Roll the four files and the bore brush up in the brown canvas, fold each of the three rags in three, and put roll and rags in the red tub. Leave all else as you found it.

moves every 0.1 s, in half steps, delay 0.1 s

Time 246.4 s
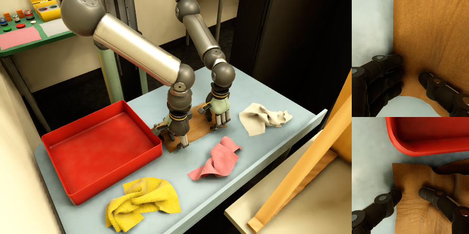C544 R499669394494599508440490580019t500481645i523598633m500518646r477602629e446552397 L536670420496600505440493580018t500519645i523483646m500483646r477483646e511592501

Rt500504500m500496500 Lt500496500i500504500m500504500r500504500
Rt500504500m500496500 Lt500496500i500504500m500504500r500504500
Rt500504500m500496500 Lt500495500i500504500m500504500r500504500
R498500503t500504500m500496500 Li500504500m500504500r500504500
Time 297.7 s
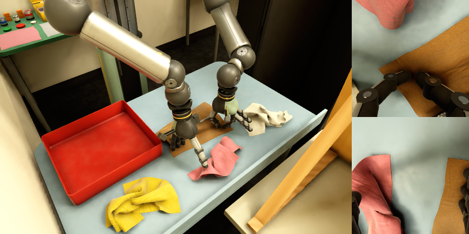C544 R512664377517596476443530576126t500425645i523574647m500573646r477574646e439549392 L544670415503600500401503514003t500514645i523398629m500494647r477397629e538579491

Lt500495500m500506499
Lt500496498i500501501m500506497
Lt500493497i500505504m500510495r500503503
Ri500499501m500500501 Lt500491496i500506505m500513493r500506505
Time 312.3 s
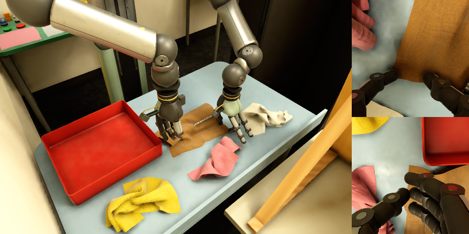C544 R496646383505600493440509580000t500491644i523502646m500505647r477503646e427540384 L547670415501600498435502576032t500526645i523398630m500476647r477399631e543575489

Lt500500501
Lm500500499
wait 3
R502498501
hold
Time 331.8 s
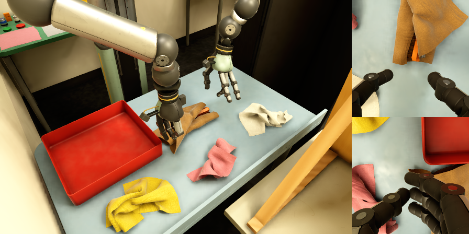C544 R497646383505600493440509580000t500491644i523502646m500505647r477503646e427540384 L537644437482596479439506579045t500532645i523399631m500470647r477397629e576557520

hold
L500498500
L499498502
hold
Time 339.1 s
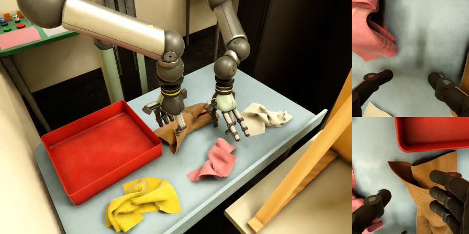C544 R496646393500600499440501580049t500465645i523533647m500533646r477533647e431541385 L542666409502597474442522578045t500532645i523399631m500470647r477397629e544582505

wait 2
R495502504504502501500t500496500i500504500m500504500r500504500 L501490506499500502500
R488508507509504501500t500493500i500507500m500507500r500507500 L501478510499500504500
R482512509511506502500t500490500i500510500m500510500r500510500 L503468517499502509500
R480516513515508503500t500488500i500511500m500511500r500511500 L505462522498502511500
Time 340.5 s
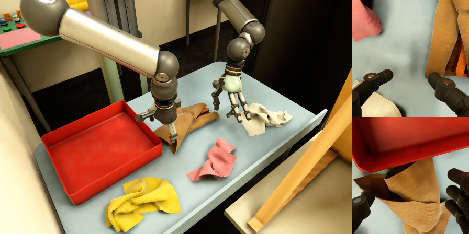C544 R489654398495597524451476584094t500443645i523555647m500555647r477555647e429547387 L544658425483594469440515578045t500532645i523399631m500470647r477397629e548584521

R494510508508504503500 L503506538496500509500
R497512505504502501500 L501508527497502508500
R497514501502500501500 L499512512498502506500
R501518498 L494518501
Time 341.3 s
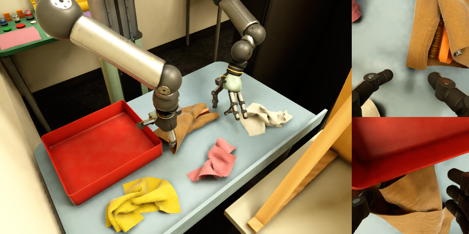C544 R489661399493595531454469583094t500443645i523555647m500555647r477555647e435551391 L544664432473590466439511579045t500532645i523399631m500470647r477397629e549585529

R507516497 L487512494
R504514498 L487508491500500500500
R501512498 L488506492
R503508499 L490502493
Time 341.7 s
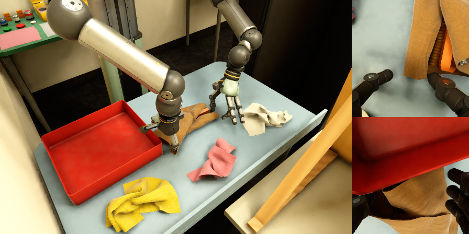C544 R491665399493595531454469583094t500443645i523555647m500555647r477555647e439553394 L542668431473590466439511579045t500532645i523399631m500470647r477397629e547586526

hold
hold
Rt500497500
hold
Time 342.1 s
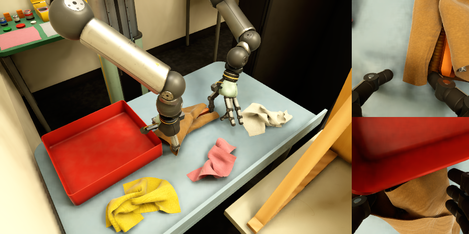C544 R492665398494595530454471584092t500445645i523555647m500555647r477555647e439553394 L541668430473590466439511579045t500532645i523399631m500470647r477397629e547586526

Rt500496500
Rt500495500
hold
Rt500495500
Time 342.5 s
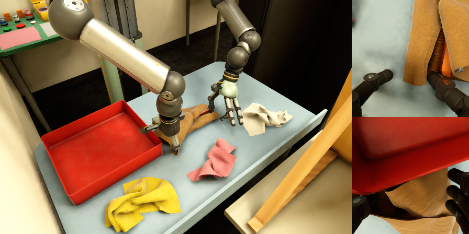C544 R492665398494595530454471584092t500445645i523555647m500555647r477555647e439553394 L541668430473590466439511579045t500532645i523399631m500470647r477397629e547586526

Rt500494500 Lt500498500i500498498m500502500
Lm500504499
Lt500491498i500501500m500514497r500503503
Lt500483495i500503502m500525492r500506505
Lt500499500i500497497m500499501r500499500
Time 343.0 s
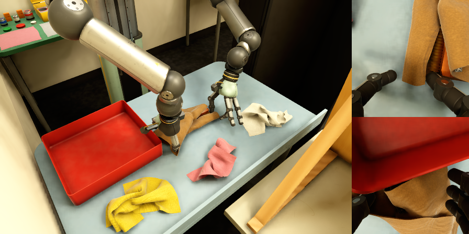C544 R492665398494595530454471584094t500443645i523555647m500555647r477555647e439553394 L541668430473590466439511579032t500528644i523402633m500478645r477399630e547586526

Rt500494499 L499500497t500503502m500494503
Lt500504502m500491504
L499498497t500500501m500502500r500499499
Lt500492498i500498498m500514496r500504504
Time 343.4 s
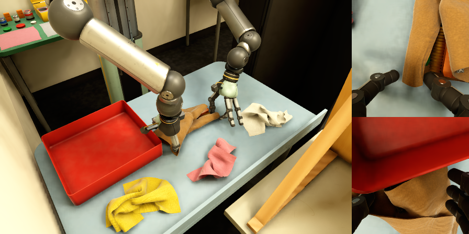C544 R492665398494595530454471584094t500443645i523555647m500555647r477555647e439553394 L541669429473590466439511579031t500526645i523402633m500478646r477398629e547586525

L499498497t500498500i500496496m500502500r500499500
L499500497502500501500t500496500m500500501r500499499
L497500498502502501500t500497501
L497500498502502501500m500501501
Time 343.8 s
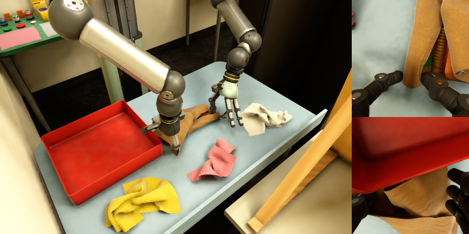C544 R492665398494595530454471584095t500442645i523555647m500555647r477555647e439553394 L541668429472590467439510579022t500522644i523403634m500483646r477399630e547586524

Rt500496500 Lt500496501m500502501
Lt500498499m500504499
Lt500489496i500497498m500517493r500500499
Lt500482492i500501500m500527487r500503502
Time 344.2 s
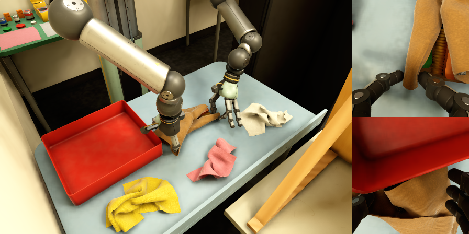C544 R492665398494595530454471584095t500442645i523555647m500555647r477555647e439553394 L541669428472590468440510579015t500518644i523402634m500485646r477400632e547586523

Lt500482493i500504503m500524488r500505504
Lt500489496i500506505m500513494r500505504
Lt500491497i500507505m500510496r500504503
Lt500490496i500507505m500512495
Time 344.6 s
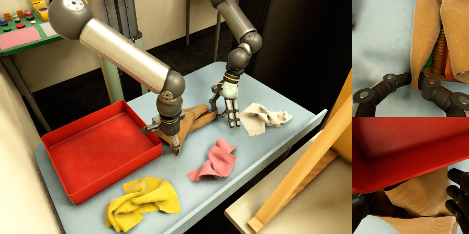C544 R492665398494595530454471584095t500442645i523555647m500555647r477555647e439553394 L541669428472590468440510579000t500512643i523405636m500495642r477408638e547586523

Li500506504m500513494r500502501
Rt500496500 Lt500489496i500506503
Li500504502
Li500503502m500514494r500503502
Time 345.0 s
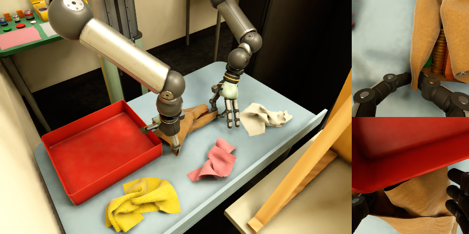C544 R492665398494595530454471584095t500442645i523555647m500555647r477555647e439553394 L541669428472590468440510579000t500512643i523415642m500495643r477411640e547586523

Lt500489495i500505502r500505503
Lt500488495i500504502m500515493
L500498500i500502501r500502501
L502498501i500503501r500502501
Rt500497499 L503500502
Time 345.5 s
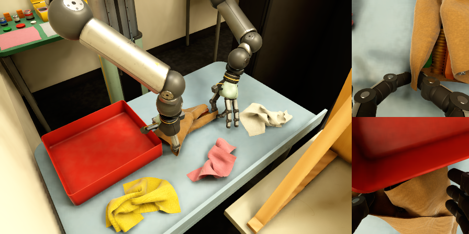C544 R492665398494595530454471584095t500442645i523555647m500555647r477555647e439553394 L541669428472590468440510579000t500512644i523419644m500495643r477415642e547586523

L504500505r500502501
L507498507501500498500
L509498508r500502501
L509498508
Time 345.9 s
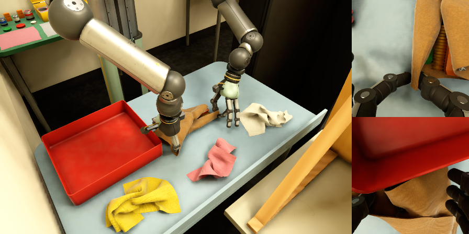C544 R492665398494595530454471584094t500443645i523555647m500555647r477555647e439553394 L542669429472590468440510579000t500512644i523422645m500495643r477417643e547586523

L509498508501500498500
L510498507r500501500
L510498507501500498500
L509498508r500501500
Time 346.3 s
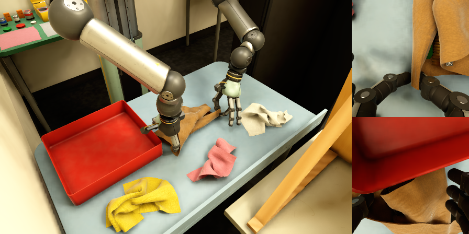C544 R492665398494595530453471584095t500442644i523555647m500555647r477555647e439553394 L544669431473591468440510580000t500512644i523422645m500495643r477418644e548585524

Rt500497501 L509498508501500498500r500503501
L509498508
L508498506
L505498503
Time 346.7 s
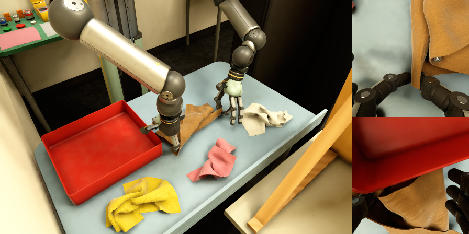C544 R492665398494595530453471584095t500443645i523555647m500555647r477555647e439553394 L546668432474591469440510580000t500512644i523422645m500495644r477421645e549585525

L503498502
hold
hold
hold
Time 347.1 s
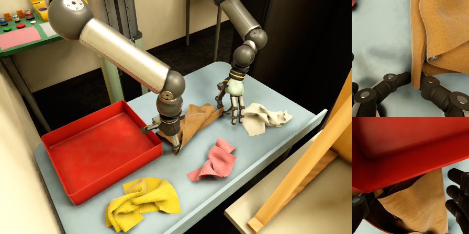C544 R492665398494595530453471584094t500443645i523555647m500555647r477555647e439553394 L547668433474591469440510580000t500512644i523422645m500495644r477422645e550584525

Rt500496499 L499498502501500498500
L501498503
L504498505501500498500
L507500504
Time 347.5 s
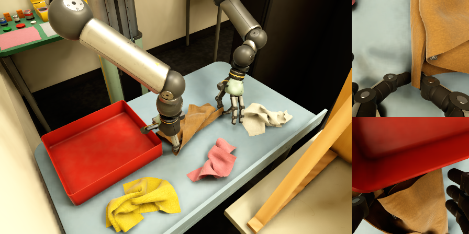C544 R492665398494595530453471584095t500443645i523555647m500555647r477555647e439553394 L547668433474592470440510580000t500512644i523422645m500495644r477422645e550584525

L507500504501500498500
L508498506502500497500
Rt500497500 L509498508
L509498508502500497500
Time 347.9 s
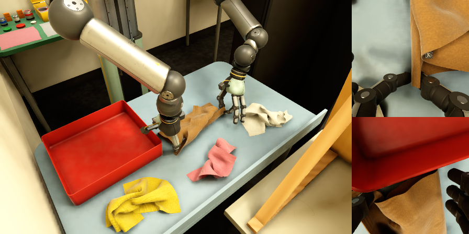C544 R492665398494595530453471584095t500442645i523555647m500555647r477555647e439553394 L549668434476592471440510580000t500512644i523422645m500495644r477422645e550584526

L509498508
L510498507501500496500
L512498508501498496500m500516492
L511498509502498497500
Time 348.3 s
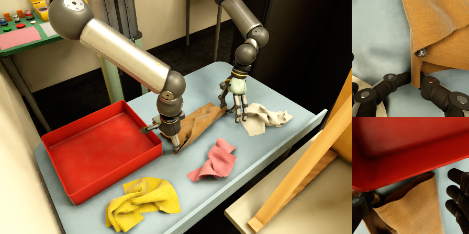C544 R492665398494595530453471583095t500442645i523555647m500555647r477555647e439553394 L551668435478593471441511580000t500512644i523422645m500495644r477422645e551584526

L511498509502500497500t500487494
L509498508
hold
L506498506501500498500
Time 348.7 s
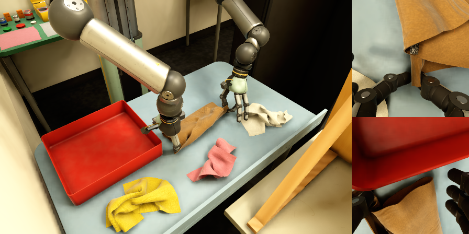C544 R492665398494595530453471583095t500442645i523555647m500555647r477555647e439553394 L553668436480594472440511580000t500512644i523422645m500495644r477422645e551583527

hold
hold
Rt500498500
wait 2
L500498500
L495498497
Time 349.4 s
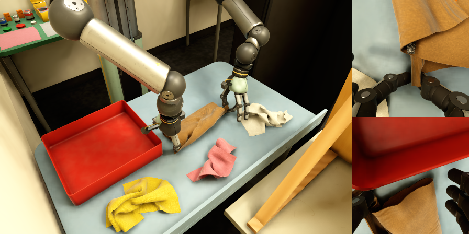C544 R492665398494595530453471583095t500442645i523555647m500555647r477555647e439553394 L553668436480594472440511580000t500512644i523422645m500495644r477422645e551583527

L489498491498500499500
L486496486
L484498485498498499500
L485498483
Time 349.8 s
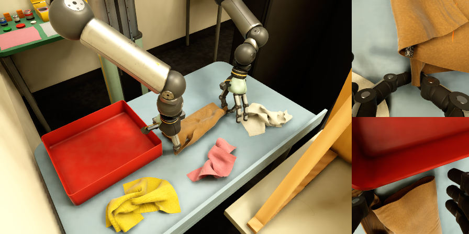C544 R492665398494595530453471583095t500442645i523555647m500555647r477555647e439553394 L551668434480594472440512579000t500512644i523422645m500495644r477422645e551584526

L486498481499502497500
L488498478498504496500
L490500479495504497500
L491500477495506497500
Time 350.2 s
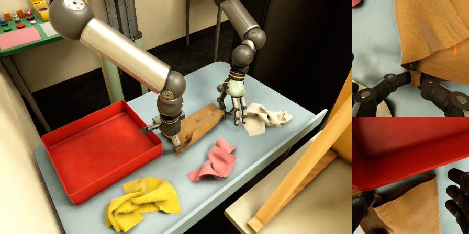C544 R492665398494595530453471583095t500442645i523555647m500555647r477555647e439553394 L549668430482594471441513580000t500512644i523422645m500495644r477422645e549584523

L492500476494508494500
L494502477494508494500
L494502479496508495500
L496500481496508495500
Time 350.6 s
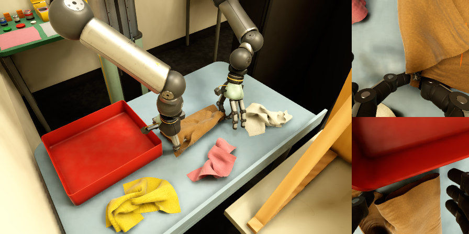C544 R492665398494595530453471583095t500442645i523555647m500555647r477555647e439553394 L548669425483593468446518582000t500512644i523422645m500495644r477422645e549584521

L497500486498506496500
L498500492498504496500
hold
hold
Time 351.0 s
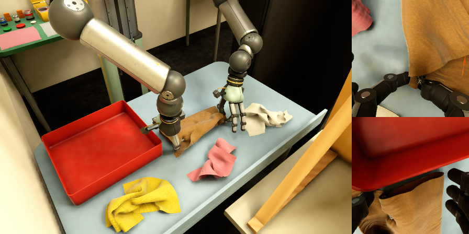C544 R492665398494595530453471583095t500442645i523555647m500555647r477555647e439553394 L548669422484593467450521584000t500512644i523422645m500495644r477422645e549584519

hold
Rt500499500
L499498502
L501498506502498501500
L504498512502496504500
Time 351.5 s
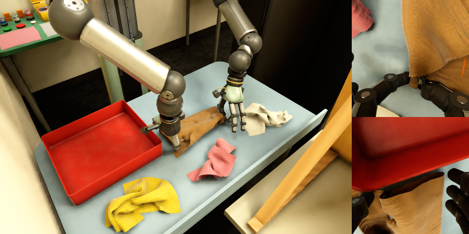C544 R492665398494595530453471583095t500443645i523555647m500555647r477555647e439553394 L548669422485593467451522584000t500512644i523422645m500495644r477422645e549584519

L507498519504496505500
L507496522504494505500
L507496522505494503500
L506498521505494503500
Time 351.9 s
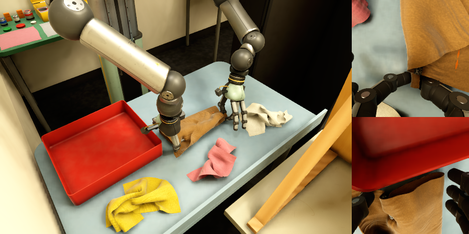C544 R492665398494595530453471583094t500443645i523555647m500555647r477555647e439553394 L549669425483593468447518583000t500512644i523422645m500495644r477422645e549584520

L504498519504494505500
L502498518504494505500
L502498518505494503500
L502498516505496503500
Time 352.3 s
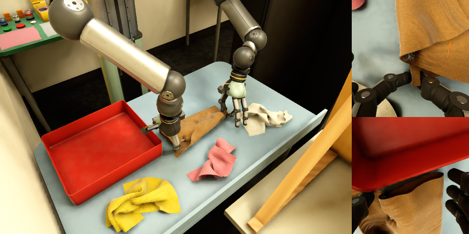C544 R492665398494595530453471583094t500443645i523555647m500555647r477555647e439553394 L550668429482594470443515581000t500512644i523422645m500495644r477422645e550584522

L502496511502496504500
L502496508
hold
L499500502
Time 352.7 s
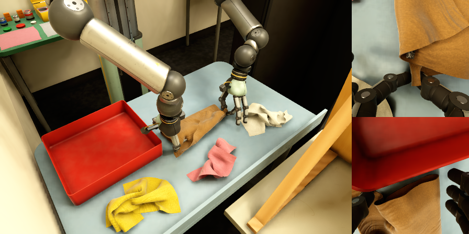C544 R492665398494595530453471583094t500443645i523555647m500555647r477555647e439553394 L551668432480594472440511579000t500512644i523422645m500495644r477422645e550584524

hold
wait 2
Lt500489495i500498499m500513494r500498499
Lt500496498i500489494m500504498r500489494
Lt500504500i500482490m500492502r500482490
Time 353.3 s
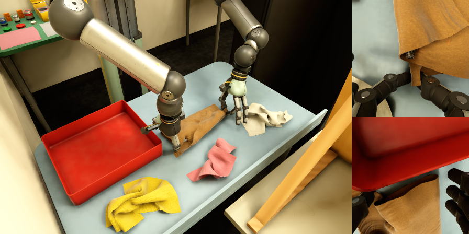C544 R492665398494595530453471583094t500443645i523555647m500555647r477555647e439553394 L551668432480594472440511579000t500512644i523422645m500495644r477422645e550584524

Lt500507501i500483489m500488503r500483489
Lt500508501i500487491m500487503r500487491
Lt500505501i500491493m500493502r500491493
Lm500498500
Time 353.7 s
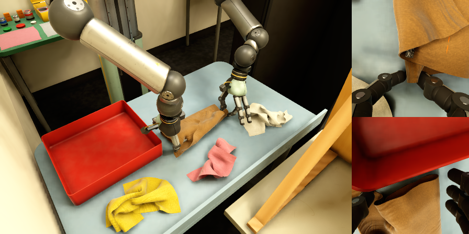C544 R492665398494595530453471583094t500443645i523555647m500555647r477555647e439553394 L551668432480594472440511579014t500517644i523403634m500485646r477403634e550584524

hold
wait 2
L507494507501500498500t500504500m500496500
L517488514502500497500t500507500m500493500
L522482517502500497500t500510500m500490500
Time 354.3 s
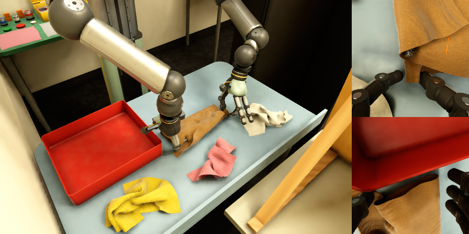C544 R492665398494595530453471583094t500443645i523555647m500555647r477555647e439553394 L551668432480594472440511580018t500519645i523398630m500483646r477398630e551584524

L519476515503500495500t500511500m500489500
L512464503506500494500t500511500m500490500
L503454488508498496500
L499446476508498496500m500496500
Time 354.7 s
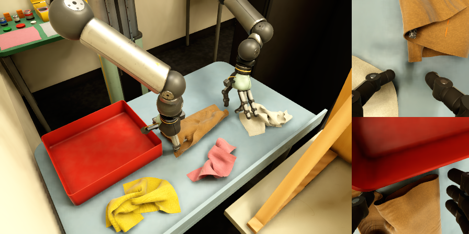C544 R492665398494595530453471584095t500443645i523555647m500555647r477555647e439553394 L556663435484595475441511580042t500530645i523398630m500471646r477398630e553582525

L500444471509498497500t500502500e519474446
L499450473509498497500e527466448
L499464480507498497500e525468459
Rt500498501 L499480490e514480476
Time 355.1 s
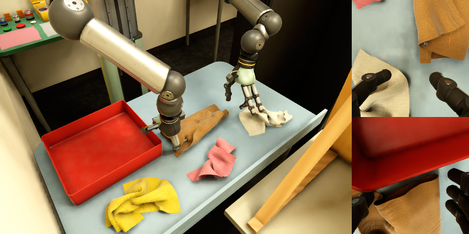C544 R492665398494595530453471583094t500443645i523555647m500555647r477555647e439553394 L557652430487597480439508579050t500534645i523398630m500467646r477398630e557577516

hold
hold
Rt500498500
hold
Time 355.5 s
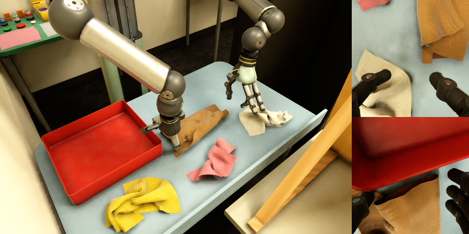C544 R492665398494595530453471584095t500443646i523555647m500555647r477555647e439553394 L557649429488598482439507579050t500534645i523398630m500467646r477398630e559575514

Lt500506502i500503502m500494502r500503502
Lt500520504i500511508m500484503r500510508
Lt500533502i500520513m500470502r500520513
Lt500532499i500517510m500469499r500517510
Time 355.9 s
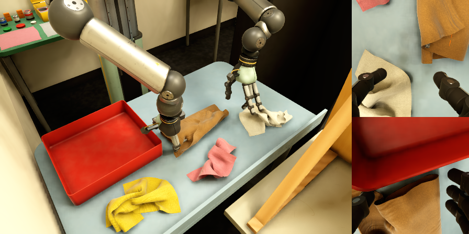C544 R492665398494595530453471584094t500443645i523555647m500555647r477555647e439553394 L557650428487598482439507579062t500540647i523404635m500461648r477404635e559575514

Lt500525496r500511506
Rt500498499 Lt500515496m500486497
Lt500509497r500498498
Lt500504499i500496497r500496497
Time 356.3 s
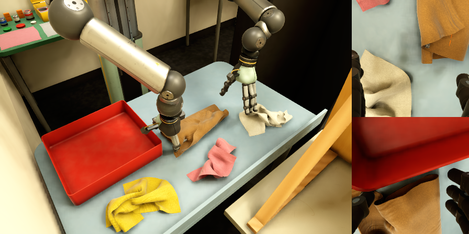C544 R492665398494595530453471584094t500443645i523555647m500555647r477555647e439553394 L557650428487598482439507579124t500572646i523425648m500430648r477425648e559575514

L498498499t500500499i500502498m500501499r500502498
L496496488502500497500t500495500i500505498m500506500r500505498e506488480
L493494474504500493500t500491500i500509498m500509500r500509498e508480462
L494494455504498491500t500490500i500508498m500510500r500508498e499480444
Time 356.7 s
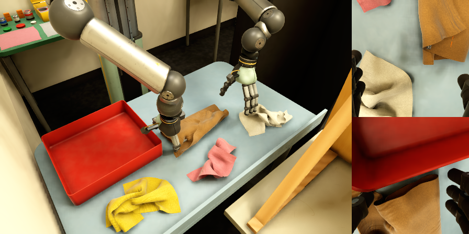C544 R492665398494595530453471583095t500442644i523555647m500555647r477555647e439553394 L557649427488598482439507579126t500573645i523430648m500429647r477430649e559574513

L491494444505498489500t500490500i500508499m500509500r500508499
L491492441503500488500t500493500i500504500m500504500r500504500
Rt500499501 L493494442501500491500i500501500m500499500r500500499
L494498451499500494500t500499501i500503500m500503500r500503500
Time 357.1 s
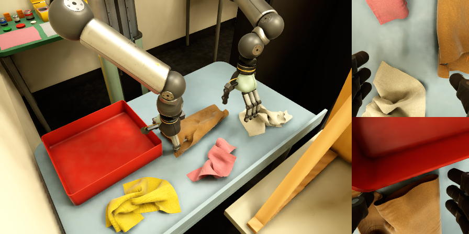C544 R492665398494595530453471583095t500443644i523555647m500555647r477555647e439553394 L556648415497599485439510579104t500561646i523439647m500440647r477440647e557570500

L495502456498500496500t500504499i500501500m500501500r500501500
L497508462498500496500t500500499i500502500m500502500r500502500
L497512465497498498500t500498500i500502500m500501500r500502500
L497516472497498498500t500487501i500507501m500506501r500507501
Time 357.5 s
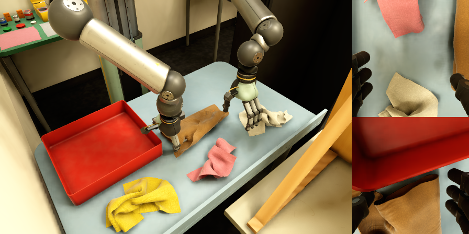C544 R492665398494595530453471583094t500443645i523555647m500555647r477555647e439553394 L555650405499599485439512579103t500562645i523441647m500441647r477441647e554567491

L498518482497500498500t500498500i500501500m500501500r500501500
L498524492t500493500i500503500m500503500r500503500
L498530499t500504499i500497499m500498499r500497499
L498530503r500498500
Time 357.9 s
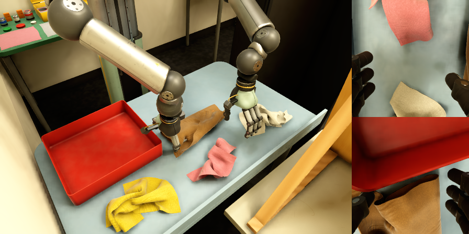C544 R492665398494595530453471583094t500443645i523555647m500555647r477555647e439553394 L555655401500599483439513578094t500556646i523445647m500444647r477445647e551567487

L497526505
L493516507500500500500i500499500m500499500r500499500
Rt500498500 L492506509502500501500
L490502512503500502500
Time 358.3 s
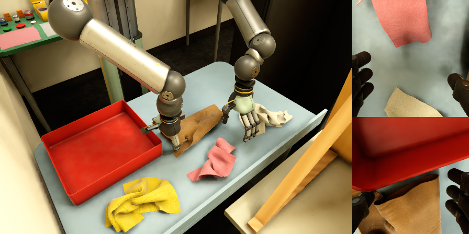C544 R492665398494595530453471583094t500443645i523555647m500555647r477555647e439553394 L554660402500599483439513578099t500559645i523442646m500442646r477442647e549568487

L486502517503500502500
L484500521505500503500
L486500522507502504500
L484500521507502504500
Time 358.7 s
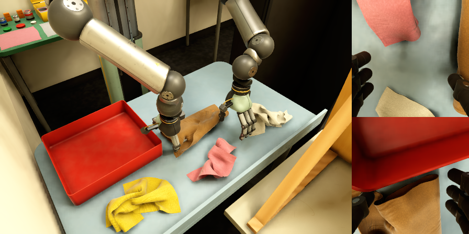C544 R492665398494595530453471583094t500443645i523555647m500555647r477555647e439553394 L552660406497599487439509579100t500560645i523442646m500442647r477442647e549569488

L482500519507500504500
L482498519507500504500
L484498521507502504500
L484500521506502506500
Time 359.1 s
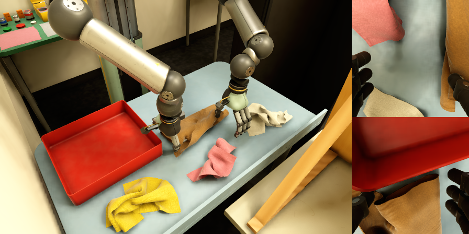C544 R492665398494595530453471583094t500443645i523555647m500555647r477555647e439553394 L549661409494599491440504580100t500559645i523442646m500442647r477442647e549570488

L484500521506500506500
Rt500498499 L484500521507500504500
L485500519507500504500
L488498514505500503500
